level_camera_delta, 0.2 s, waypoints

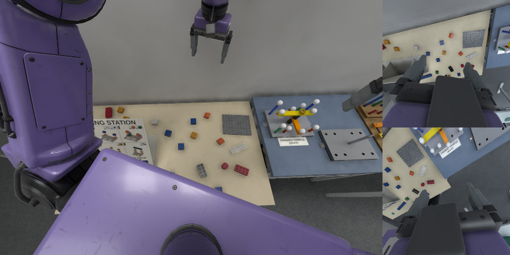R 461 319 201, 0 100 0, 94 0 -34, 94. L 60 347 447, 0 100 0, 94 0 -34, 94. Base. Head 20 64. Camera 758, 0 90 43, 100 0 0

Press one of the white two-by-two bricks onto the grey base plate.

R500500500 L487512501498499502500 B500500500 E500500
